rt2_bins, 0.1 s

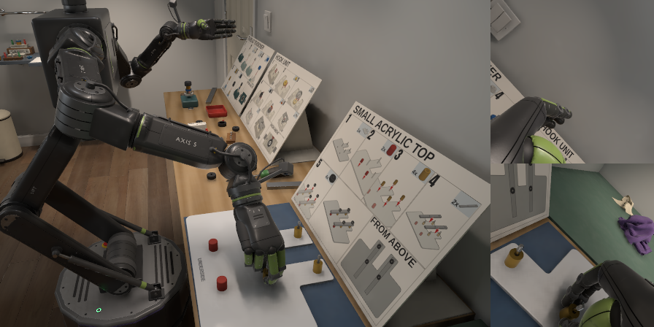R 390 -706 26, 0 -7 -100, 17 -98 7, 12, tips 15 34 124, 23 61 125, 6 63 125, -10 43 56, -22 42 51. L 472 184 367, 44 -90 7, -90 -44 -5, 96, tips 15 12 123, 21 -106 124, 4 -106 125, -13 -107 122, -28 -104 102. Base. Camera 222 -1206 544, 21 86 -47, 97 -24 0

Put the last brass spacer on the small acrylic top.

0 128 128 128 128 128 128 191 128 125 128 128 130 128 128 130 128 128 127 131 128 127 131 128 128 128 128 128 128 0 128 128 128 128 128 128 128 128 128 128 128 128 128 128 128 128 128 128
